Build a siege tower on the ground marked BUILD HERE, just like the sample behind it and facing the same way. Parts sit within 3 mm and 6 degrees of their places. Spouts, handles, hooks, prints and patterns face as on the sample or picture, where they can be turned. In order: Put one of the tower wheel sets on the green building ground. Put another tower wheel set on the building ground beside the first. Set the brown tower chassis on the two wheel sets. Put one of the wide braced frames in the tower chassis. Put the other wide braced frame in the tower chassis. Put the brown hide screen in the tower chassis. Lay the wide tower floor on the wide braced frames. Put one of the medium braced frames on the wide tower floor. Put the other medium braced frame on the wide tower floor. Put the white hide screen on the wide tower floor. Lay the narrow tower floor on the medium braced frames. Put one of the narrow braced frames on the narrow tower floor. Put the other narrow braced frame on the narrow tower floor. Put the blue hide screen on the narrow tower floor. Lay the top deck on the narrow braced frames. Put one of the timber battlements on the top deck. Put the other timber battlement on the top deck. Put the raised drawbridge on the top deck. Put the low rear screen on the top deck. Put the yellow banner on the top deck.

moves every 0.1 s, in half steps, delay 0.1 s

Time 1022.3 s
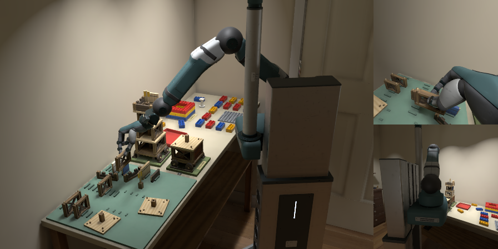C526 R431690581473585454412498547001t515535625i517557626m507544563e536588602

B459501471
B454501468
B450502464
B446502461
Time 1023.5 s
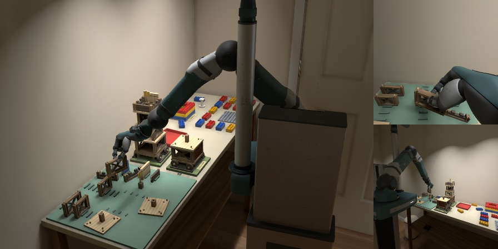C526 R426690569459585467435498576001t516535625i517557626m507545563e532588553

B424504449
B424504448
B425504448
B427504449
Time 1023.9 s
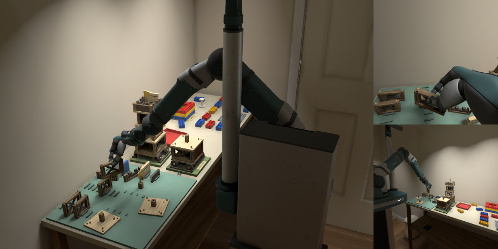C526 R422690564454585474448498585001t516535625i517557626m507545563e524588531

B428504451
B430504453
B432503454
B435503456
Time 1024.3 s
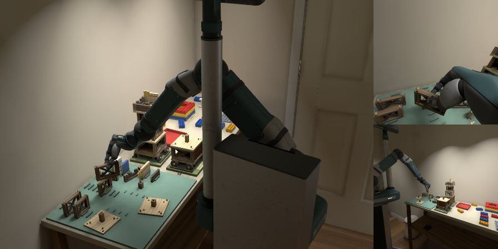C526 R419690560451585481461498592001t516535625i517557626m507545563e514588512

B439503458
B443503460
Rt503511497i501490497 B447502465
B451502468
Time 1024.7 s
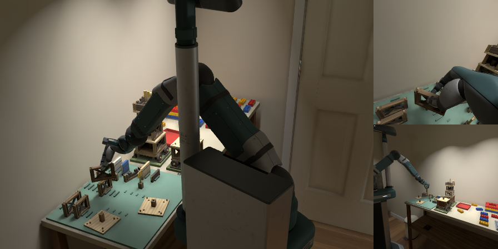C526 R415690557449585488473498596001t516535625i517557626m507545563e503588497

R500498500 B456502470
B462502473
B468501479
R500500500 B473501484
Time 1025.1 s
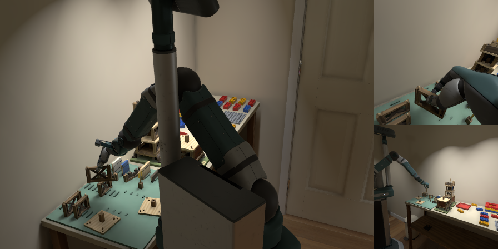C526 R412689555448585492482498598001t517536625i516558626m507545563e495587487

R499500498 B478501487
Rt500510497 B484501491
B491501495
hold
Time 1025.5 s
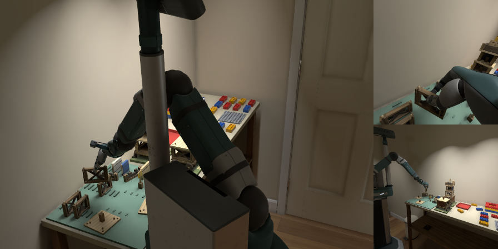C526 R409690553447585494485498599001t517536625i516558626m507545563e489587482

hold
hold
hold
hold
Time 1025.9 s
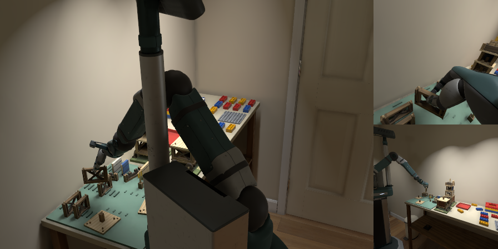C526 R409690553447585494485498599001t517536625i516558626m507545563e489587482

R500500500
hold
hold
R504498502 B500500500
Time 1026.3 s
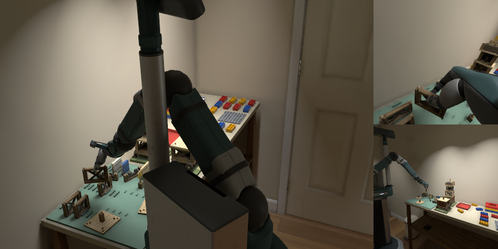C526 R410690554447585494485498599001t517536625i516558626m507545563e489588482

R517496513500504500500
R535494528500508500500
R555492547502512499500
R570490561502514499500t499510497i502488496
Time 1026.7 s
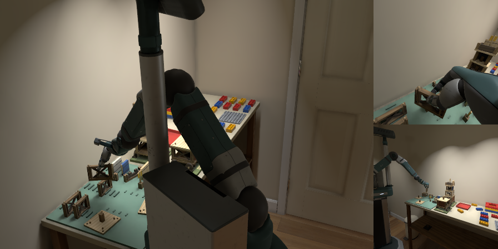C526 R415689558447585496489498599001t517536625i516558626m507545563e490587482

R580486569502516499500
R584486572502516499500
R584486572502516499500
R584486572502516499500
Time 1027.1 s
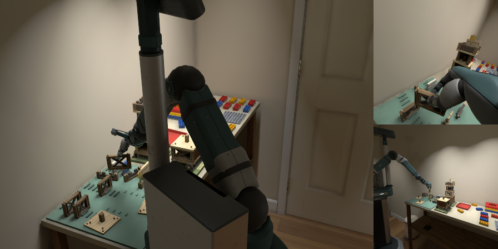C526 R431686572448585503501497600001t515536625i516558626m507545563e497586486

R586486572502516499500
R586486572502516499500
R586486572502516499500
R585488571502516499500
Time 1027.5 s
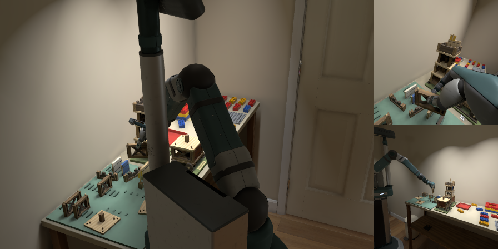C526 R448683588449586510513495599001t515536625i516558626m507545563e503587491

R585488571502516499500
R586486572502514496500
R585486573502514496500
R584486572502514499500
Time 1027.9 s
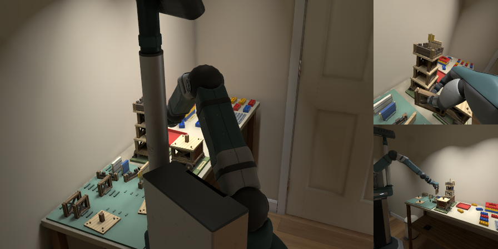C526 R465681603452586517523494597001t515536625i516558626m507545563e509589496

R585486571502514499500
R585486571502514499500
R585486571502514499500
R584490569501512497500
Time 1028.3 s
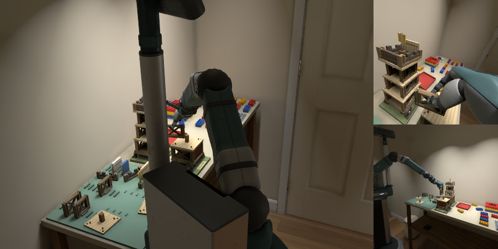C526 R482678619455587522533493594001t515536625i516558626m507545563e515594502

R576504562502510496500
R563522551502508499500
R539534531502506499500t502510497
R516538511
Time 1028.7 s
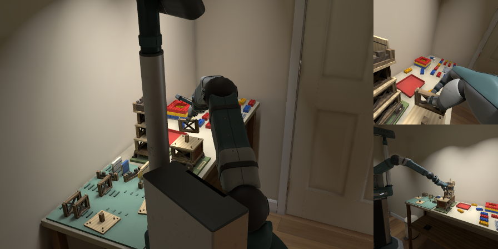C526 R496680631458587525540493592001t515536625i516558626m507545563e520602509

R504524500
R502508499
hold
hold
R500500500499502503500
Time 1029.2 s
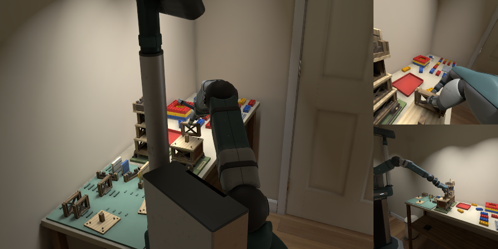C526 R497684632458587526540492591001t516536625i516558626m507545563e521606511

R502502499499504505500
R502502499499506505500
R502502499499506505500
R502502499499506505500
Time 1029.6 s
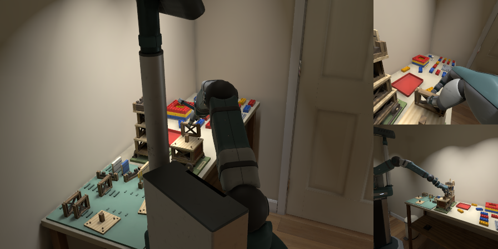C526 R497685632456586527542494590001t516536625i516558626m507545563e521606511

R502502499499506505500
hold
hold
R500500500
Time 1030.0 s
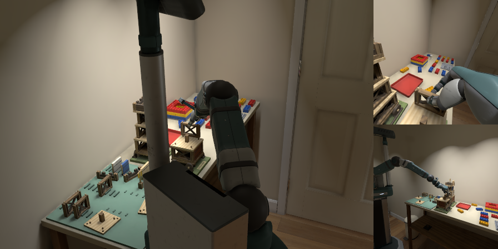C526 R498685632454585527546496589001t516536625i516558626m507545563e521606511

R500502500501500502500
R502504499
R502506499
R500508500500500500500
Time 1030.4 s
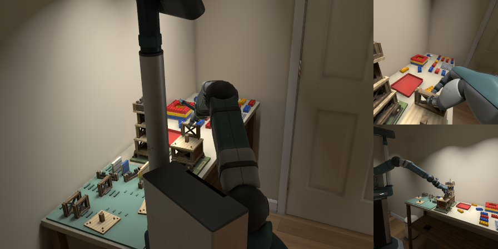C526 R498686632454584528546496589001t516536625i516558626m507545563e521606511

R500512500
R500512500
R500512500
R500508500
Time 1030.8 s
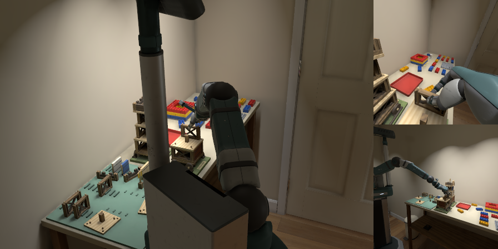C526 R498688632454584528546496589001t516536625i516558626m507545563e521607512

hold
hold
R500500500
hold
hold
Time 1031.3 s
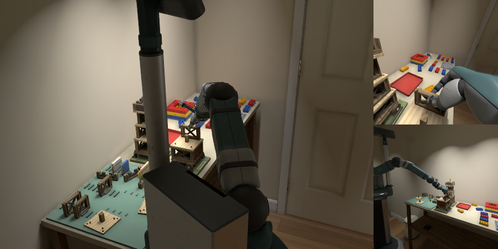C526 R498688632454584528546496589001t516536625i516558626m507545563e521607512

hold
R500500500
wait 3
Rt500509497
R500502500t500504499i500495499
R500504500t500499500i500501500
R502506499t500498500i500502500
Rt500496500i500504500
R500500500t500491500i499509499m500499503
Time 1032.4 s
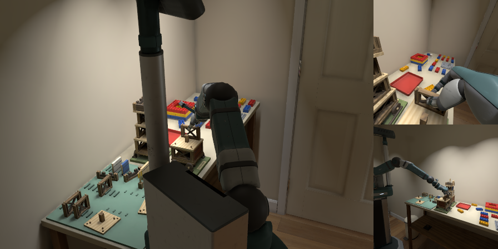C526 R498689632454584528546496589004t516534625i516560626m507545563e521608512

Rt500493500
Rt500496499i500505499m500499507
Ri500501500m500500505
Ri500499500m499500504
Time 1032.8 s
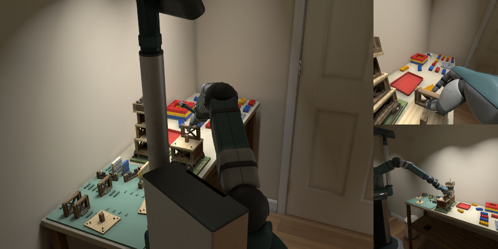C526 R498689632454584528546496589014t516527624i515567625m507544568e521608512

Rm499500502
Rm500500502
Rm500500502
R500488500m500500502
R500472500m500500502
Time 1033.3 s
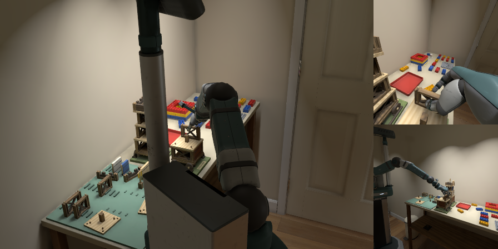C526 R498689632454584528546496589013t516527624i515567625m506544572e521608512

R492458491500498500500m500500502
R478454478500496500500
R456464461500492500500
R433486442500490500500
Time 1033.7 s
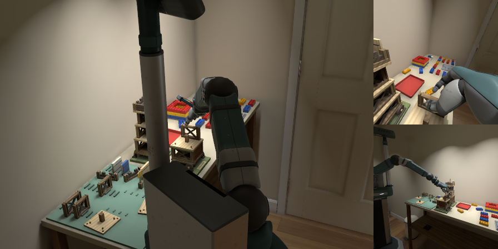C526 R494680629453584527544496590013t516527624i515567625m506544574e521603509

R420502431500486500500
R414506428500486500500
R414506428498484501500
R414508428497484499500
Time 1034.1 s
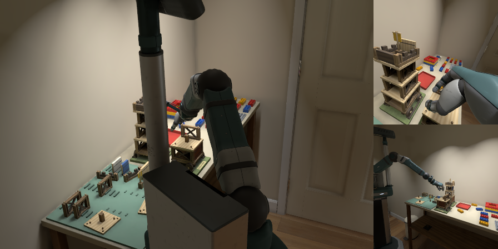C526 R478680614451584523535496593013t516527624i515567625m506544574e515594502

R415508429497484499500
R415506429500484500500
R414506428500484500500
R413506426498482501500
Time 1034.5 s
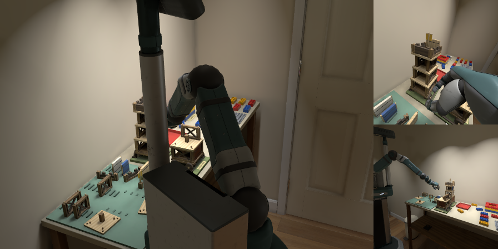C526 R461682599449584516524496597013t516527624i515567625m506544574e509589496

R413506426498482501500
R414506428500482500500
R414506428500482500500
R414506428500482500500
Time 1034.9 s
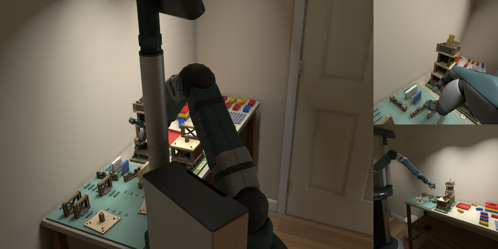C526 R443683584447584509511496599013t516527624i515567625m506544574e503586490

R414506428498482501500
R416506428497482499500
R428504440499484498500
R446504455500488500500
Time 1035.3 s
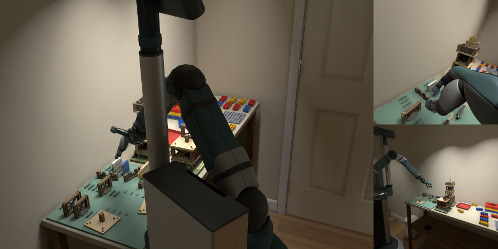C526 R426684569447585502498497600013t516527624i515567625m506544574e497585485

R468502473
R486500487500498500500
hold
R499500498500500500500
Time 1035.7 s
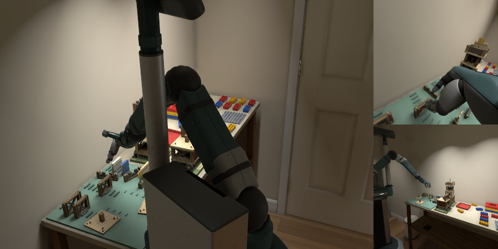C526 R421685564447585499494497600013t516527624i515567625m506544574e494585483

hold
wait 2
B504500503
B510500509
B518500515
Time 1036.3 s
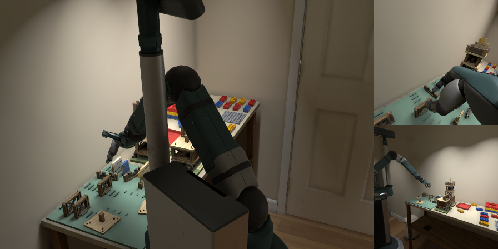C526 R420685564447585499493497600013t516527624i515567625m506544574e494585484

B525500520
B532501526
R500500500 B538501532
B544501536
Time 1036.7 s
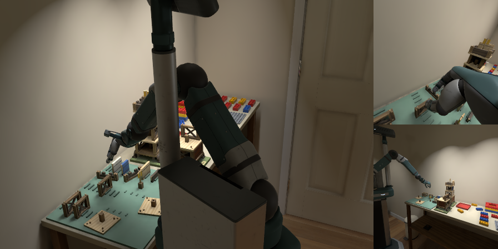C526 R420685564447585495486497599013t516527624i515567625m506544574e499585488

B550502539
B555502546
B560503549
R499500498 B564503552
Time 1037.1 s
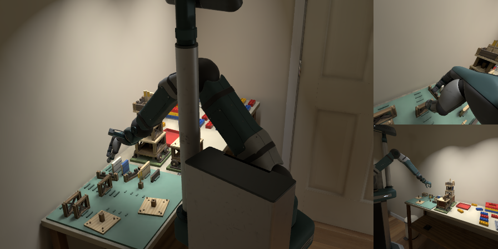C526 R420685565448585489474497597013t516527624i515567625m506544574e507585499

B567503554
B569504556
B572504560
B573504560
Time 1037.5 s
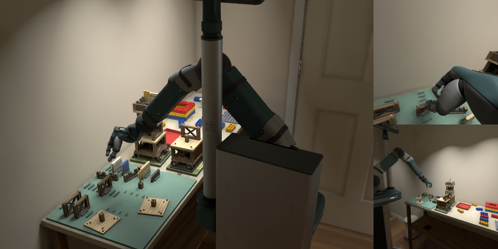C526 R420685566450584480458497591013t516527624i515567625m506544574e517585516

B574504560
B575504561
B574504560
B572504559
